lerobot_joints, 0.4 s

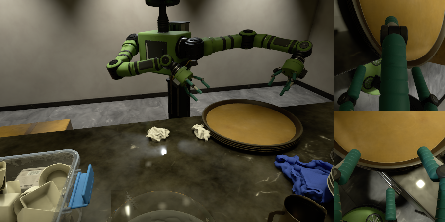R joints 71 -16 -87 103 -134 51 4, 233 345 963, -2 84 -54, 86 29 42, 81. L joints 82 145 -95 67 144 -90 -9, 22 638 968, 67 -22 -71, 68 -22 70, 81. Torso joints 670. Camera 1061 746 1333, -72 -53 -45, -58 82 -3
{"right_j1.pos": 71.3, "right_j2.pos": -15.9, "right_j3.pos": -87.2, "right_j4.pos": 103.4, "right_j5.pos": -134.4, "right_j6.pos": 51.2, "right_j7.pos": 3.7, "right_grip.pos": 80, "left_j1.pos": 82.2, "left_j2.pos": 145.0, "left_j3.pos": -95.1, "left_j4.pos": 67.2, "left_j5.pos": 144.1, "left_j6.pos": -90.1, "left_j7.pos": -9.0, "left_grip.pos": 80, "t1.pos": 669.9}

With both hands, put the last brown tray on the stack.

{"right_j1.pos": 75.0, "right_j2.pos": -16.1, "right_j3.pos": -82.9, "right_j4.pos": 105.2, "right_j5.pos": -130.1, "right_j6.pos": 54.4, "right_j7.pos": 3.7, "right_grip.pos": 81, "left_j1.pos": 78.9, "left_j2.pos": 145.0, "left_j3.pos": -90.3, "left_j4.pos": 65.3, "left_j5.pos": 145.7, "left_j6.pos": -93.9, "left_j7.pos": -7.2, "left_grip.pos": 81, "t1.pos": 669.9}
